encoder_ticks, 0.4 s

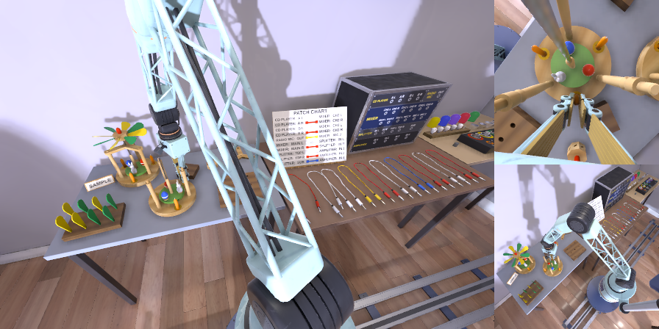R joints 16 38 113 -1 29 -101, 704 -199 70, 0 -1 -100, 100 -8 0, 12. Torso joints 42. Base. Camera 33 143 722, 48 -60 -64, -78 -62 0
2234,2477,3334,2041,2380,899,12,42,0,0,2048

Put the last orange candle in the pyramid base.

2234,2489,3335,2040,2367,900,7,42,0,0,2048
